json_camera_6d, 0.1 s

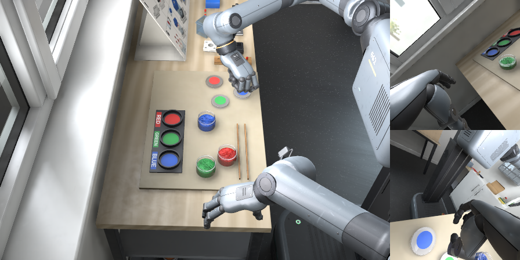R 149 -134 1406, 0 67 74, 66 56 -50, 10, tips 17 27 108, 26 65 109, 6 44 74, -13 40 67. L 91 197 1026, -1 65 76, 100 6 -5, 96, tips 17 13 122, 29 -106 123, 6 -107 125, -18 -107 121. Camera 1818, 0 -65 -76
{"right": {"position": [0.149, -0.134, 1.406], "rotation": [0.753, -0.489, 0.440, 0.658, 0.560, -0.503], "gripper": 0.010, "thumb": [0.017, 0.027, 0.108], "index": [0.026, 0.065, 0.109], "middle": [0.006, 0.044, 0.074], "ring": [-0.013, 0.040, 0.067]}, "left": {"position": [0.091, 0.197, 1.026], "rotation": [0.078, -0.755, 0.651, 0.997, 0.064, -0.046], "gripper": 0.096, "thumb": [0.017, 0.013, 0.122], "index": [0.029, -0.106, 0.123], "middle": [0.006, -0.107, 0.125], "ring": [-0.018, -0.107, 0.121]}}

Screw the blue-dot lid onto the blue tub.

{"right": {"position": [0.158, -0.153, 1.444], "rotation": [0.762, -0.488, 0.425, 0.647, 0.566, -0.510], "gripper": 0.011, "thumb": [0.017, 0.027, 0.108], "index": [0.026, 0.065, 0.109], "middle": [0.006, 0.044, 0.075], "ring": [-0.013, 0.040, 0.066]}, "left": {"position": [0.091, 0.198, 1.026], "rotation": [0.077, -0.754, 0.652, 0.997, 0.063, -0.045], "gripper": 0.096, "thumb": [0.017, 0.013, 0.122], "index": [0.029, -0.106, 0.123], "middle": [0.006, -0.107, 0.125], "ring": [-0.018, -0.107, 0.121]}}
